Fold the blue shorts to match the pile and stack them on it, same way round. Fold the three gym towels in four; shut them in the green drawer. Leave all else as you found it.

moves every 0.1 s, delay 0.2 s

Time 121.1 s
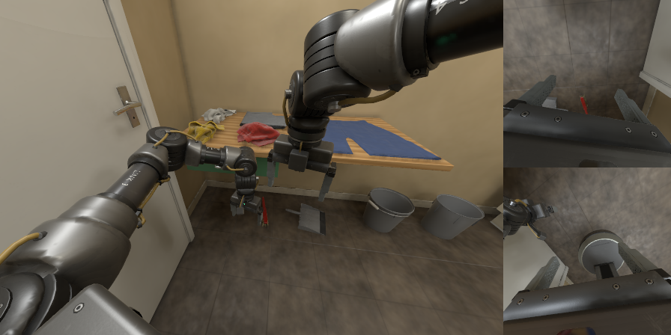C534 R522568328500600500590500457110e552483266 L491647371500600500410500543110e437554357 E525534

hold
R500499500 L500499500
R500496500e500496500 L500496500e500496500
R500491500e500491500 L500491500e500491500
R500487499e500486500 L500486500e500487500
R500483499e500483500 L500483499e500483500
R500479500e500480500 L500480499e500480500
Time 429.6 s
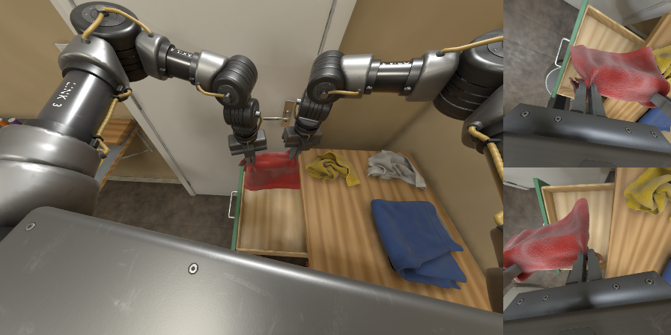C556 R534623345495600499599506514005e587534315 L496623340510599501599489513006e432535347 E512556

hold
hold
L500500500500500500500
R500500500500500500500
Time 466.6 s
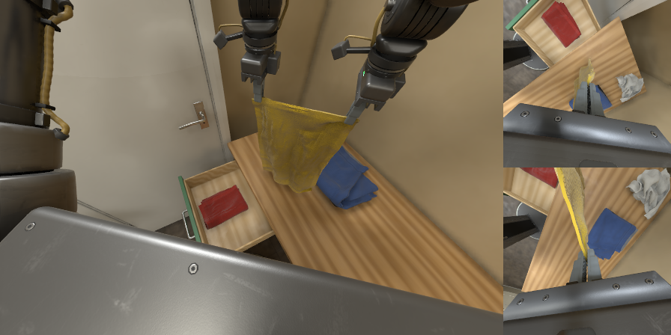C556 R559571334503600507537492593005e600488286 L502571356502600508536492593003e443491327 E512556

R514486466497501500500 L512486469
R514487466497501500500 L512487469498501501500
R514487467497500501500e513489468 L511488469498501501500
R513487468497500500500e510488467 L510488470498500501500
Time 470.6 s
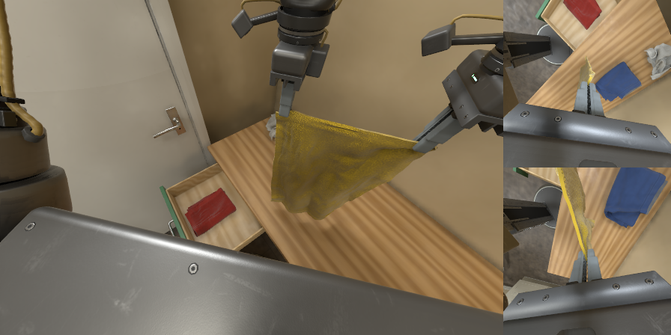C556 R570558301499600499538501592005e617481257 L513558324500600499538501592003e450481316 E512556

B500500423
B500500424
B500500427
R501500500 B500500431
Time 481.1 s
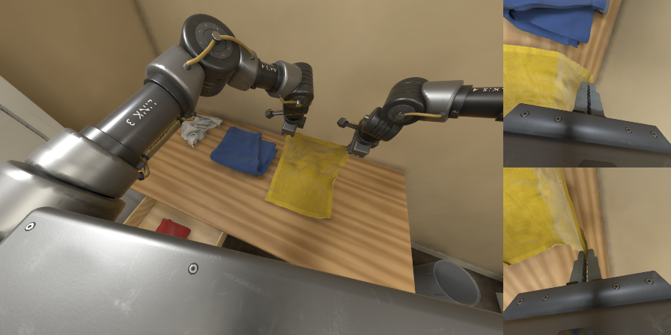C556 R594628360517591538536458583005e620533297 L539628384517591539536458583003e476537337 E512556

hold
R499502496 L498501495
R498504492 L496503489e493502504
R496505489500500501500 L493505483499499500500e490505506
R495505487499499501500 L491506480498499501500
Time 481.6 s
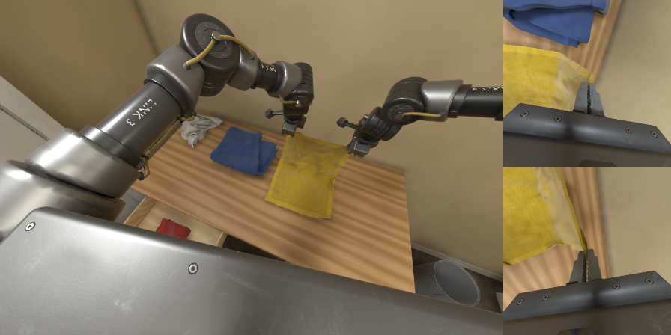C556 R593628360517591538536458583005e620534297 L538628384517591539536458583003e475537337 E512556

R494507484498499501500 L491507476498499501500
R493509481498499501500 L490509473498499501500
R492511479498499501500 L489511472497499501500
R492512477498499501500 L489512471497499501500
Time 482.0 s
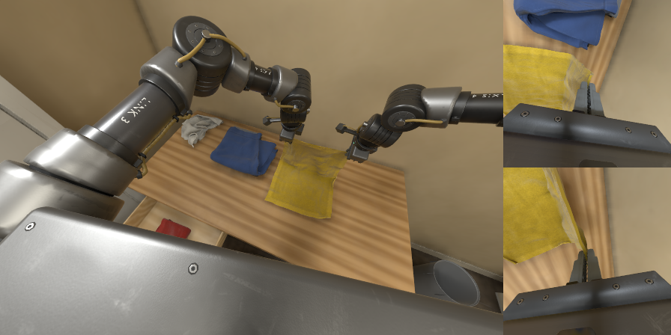C556 R591631355515592537536460584005e621535297 L536631376516592537536460584003e472538339 E512556

R491514475498499501500 L489514471
R490515475498500500500 L489515472499500501500
R489516474498500500500e497508504 L489516473498500501500
R489518474498500501500e497510504 L489518474
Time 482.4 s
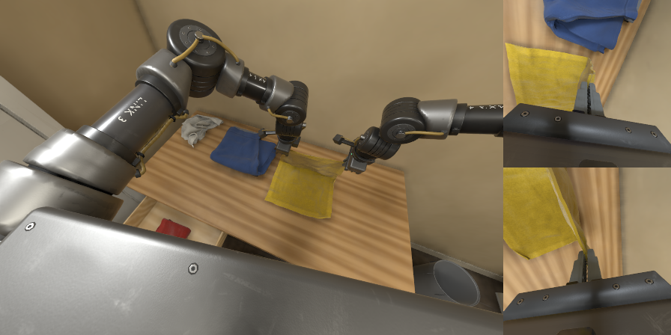C556 R587637344513593534535463586005e623539296 L530637363514593534535463586003e468541341 E512556

R489520475498500501500e498512503 L489520475498500501500
R490521476497500501500e496514505 L490521477497500501500
R491522478497500501500e499520502 L491522478497500501500
R491524479497500501500e502528500 L491524479497500501500e503514499
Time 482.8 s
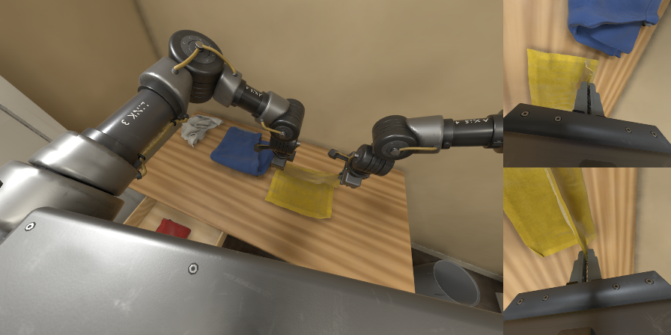C556 R584643335513594532536465587005e622542297 L527643353513594532536465587003e468544341 E512556

R492524480498500501500e502528499 L492524480497500501500
R493524481498500501500 L493524481497500501500
R493525483497500501500 L493525482497500501500
R493525484497500501500 L494525484498500501500
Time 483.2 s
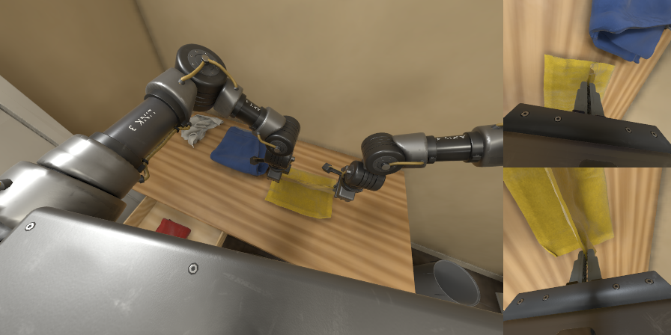C556 R580653326512595529536469588005e622552298 L523653345512595528536469588003e468550341 E512556

R494524486497499501500 L494524486498500501500
R495524487497500501500 L495523487497500501500
R496523489498500501500 L495523488497500501500
R496522490498500501500 L496522490498500501500
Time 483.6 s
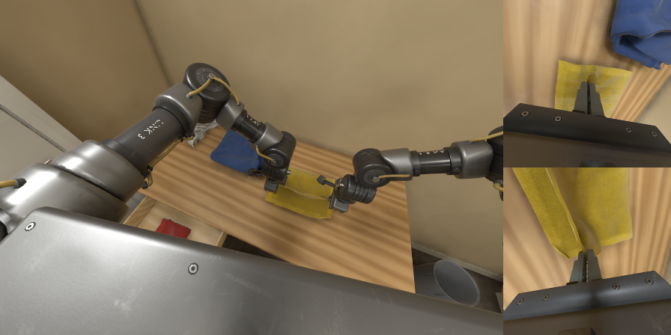C556 R577663320510596525537473589005e621560298 L520663338510596525536473589003e469559341 E512556

R496520491498500502500 L496520492498500501500
R497518493498500501500 L497518494498500501500
R498516494498500501500e497509500 L498516494e497518497
R498514495e497508500 L498514495499500500500e495518498
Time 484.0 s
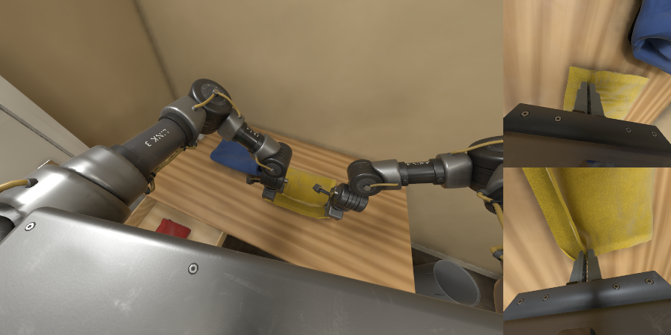C556 R575672316509597522537476590005e620568297 L519672334509597522537476590003e469566340 E512556

R498511496e500510497 L498512496498500500500e496514498
R498508497499500500500e502511495 L498509498e498508499
R499504499 Le500504499
R500502499
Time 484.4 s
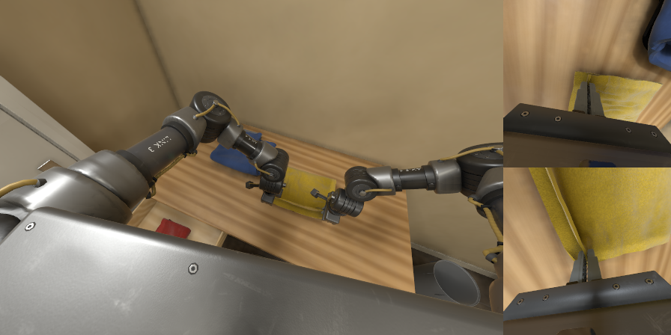C556 R575678313508598521537478590005e619573296 L518678332508598520537479590003e468573339 E512556

L500501499
hold
hold
R500499500499500501509 L499501499500500501510
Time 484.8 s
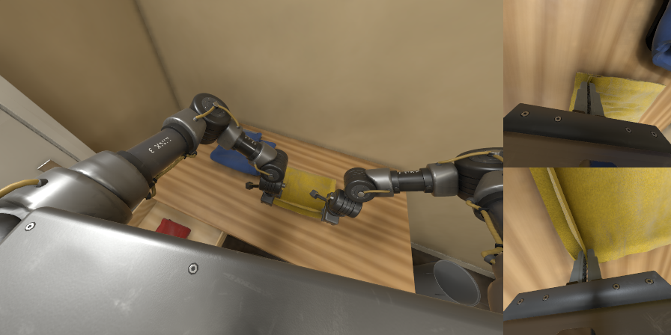C556 R574680313508598520537478590005e619575296 L518679332509598519537479590003e467574339 E512556

R500499500499500501510
R500499500499500500507 L500500499499500501500
R500499500499500500514 L499500499498500501520
R500497501 L499498499
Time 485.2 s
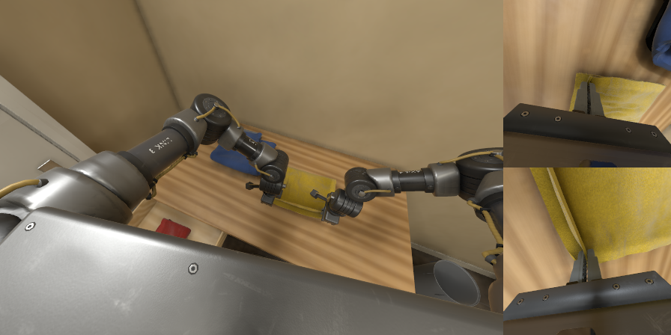C556 R574679313507598519538479590008e620574295 L518679331508598520537479590003e468574338 E512556

R501495501498499501518 L499496499498499500527
R501491502497499501500 L500492499498499499500
R502487503496500501506 L500487499498500498517
R501484504496500502500 L500483499497500498500
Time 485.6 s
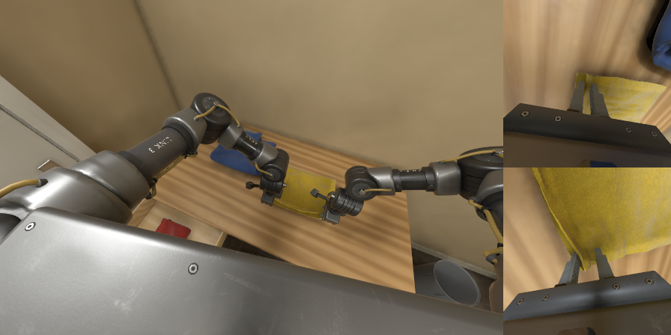C556 R575678313507598518537481591030e620573295 L517678331507598518537481591020e467573339 E512556

R502481505496500502504 L499482499497500497505
R502482504496500502500 L499483499497500497500
R502484504496500501500 L500485499497500497500
R501488503497500501500 L500487499
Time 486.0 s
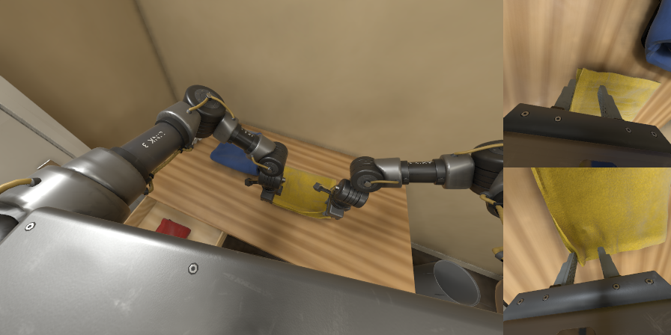C556 R575672315504599512537487592040e622568296 L517672331510598514536483592042e464569341 E512556

R501490503 L500490499499500499500
R501495501499500500500
R500498501499500500503 L500498500499500500503
hold
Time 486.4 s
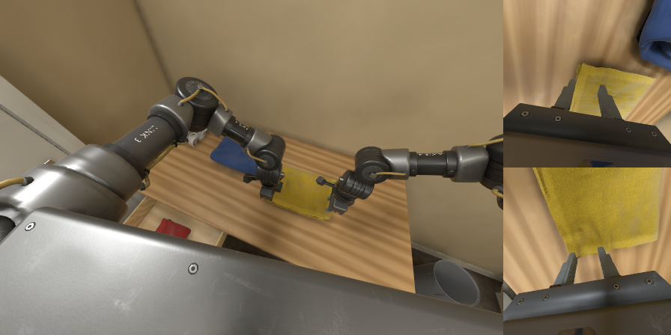C556 R576666316503600508537491592040e623563296 L517666330513598512536484592042e460565343 E512556

L500500500
hold
hold
hold
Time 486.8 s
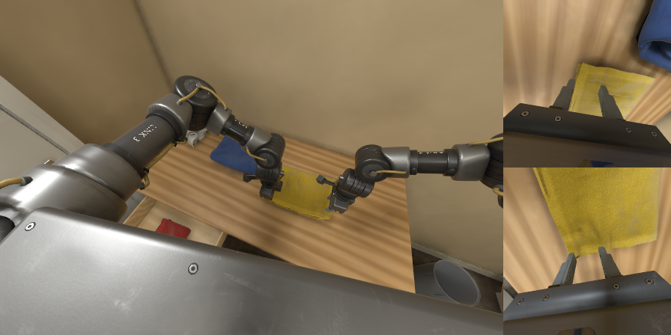C556 R576666317503600507537492592043e622563296 L517666330513599511536485592045e460565343 E512556

hold
hold
L499500500
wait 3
R499499509 L505500497
R497499520498501501500e490495509 L511500494500501500503
